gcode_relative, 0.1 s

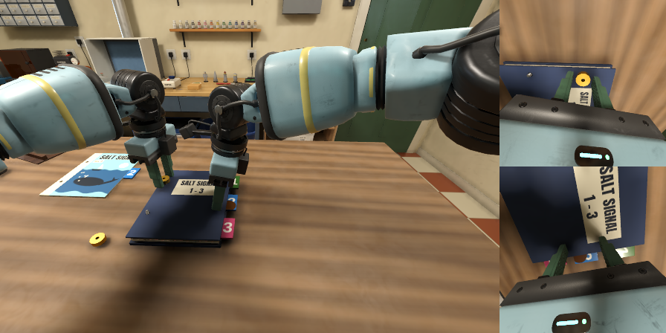R 594 13 41, 4 21 -98, 99 -14 1, 59. L 666 149 48, 0 1 -100, 94 -35 0, 35. Base. Head -7 34. Camera 242 -11 351, 82 -11 -56, -13 -99 0

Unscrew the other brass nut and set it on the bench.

T1 G91 G1 X0.0 Y0.0 Z0.0 A0.0 B0.0 C0.0 S59.5
T2 G91 G1 X0.0 Y0.3 Z-0.3 A-0.1 B0.0 C-11.0 S35.3
